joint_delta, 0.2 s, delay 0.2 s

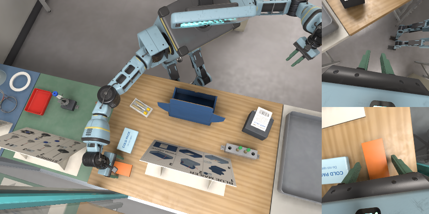R joints 109 76 -81 42 -70 86 -82, 464 -709 33, 26 27 -93, 73 -69 0, 88. L joints 98 68 -45 102 -67 101 -50, 458 341 177, 0 -47 -88, -100 -1 0, 30. Torso joints 395. Base. Camera 730 -493 1337, -32 10 -94, 49 87 -7

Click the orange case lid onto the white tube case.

R476493499497514480492500 L500500500500500500500500 B500500500
